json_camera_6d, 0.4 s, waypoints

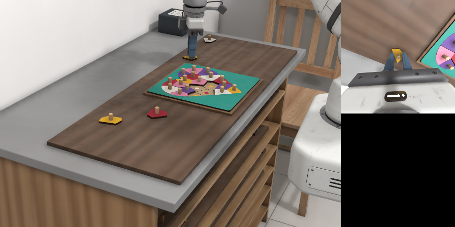R 66 -194 1753, -4 90 44, 11 44 -89, 21. Camera 617, 4 -90 -44
{"arm": {"position": [0.066, -0.194, 1.753], "rotation": [0.993, -0.010, 0.120, 0.112, 0.438, -0.892], "gripper": 0.021}}

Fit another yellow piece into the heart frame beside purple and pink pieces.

{"arm": {"position": [0.066, -0.195, 1.752], "rotation": [0.993, -0.010, 0.121, 0.113, 0.439, -0.892], "gripper": 0.009}}
